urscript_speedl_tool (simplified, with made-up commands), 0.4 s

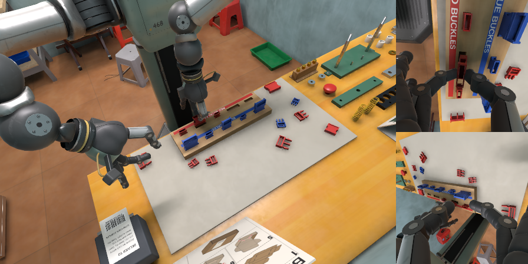R -167 422 264, 51 82 26, -72 57 -39, 22, tips 0 -20 145, 23 101 130, 0 19 147, -23 101 131. L -66 567 483, 0 99 -14, 50 -12 -86, 5, tips 0 11 144, 23 -78 145, 0 -12 146, -23 -80 145. Base. Camera 646, -10 80 59, 99 12 0

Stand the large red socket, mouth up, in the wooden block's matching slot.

right: speedl(in_tool([0.000, 0.000, 0.000, 0.00, 0.00, 0.00]), a=5)
right: rq_move(210)
right: set_thumb([0.000, 0.000, 0.000])
right: set_index([0.000, 0.000, 0.000])
right: set_middle([0.000, 0.000, 0.000])
right: set_ring([0.000, 0.000, 0.000])
left: speedl(in_tool([0.007, -0.008, 0.016, 0.01, -0.01, -0.03]), a=5)
left: rq_move(255)
left: set_thumb([0.000, 0.000, 0.000])
left: set_index([0.000, 0.000, 0.000])
left: set_middle([0.000, 0.000, 0.000])
left: set_ring([0.000, 0.000, 0.000])
set_base([0.000, 0.000, 0.000])
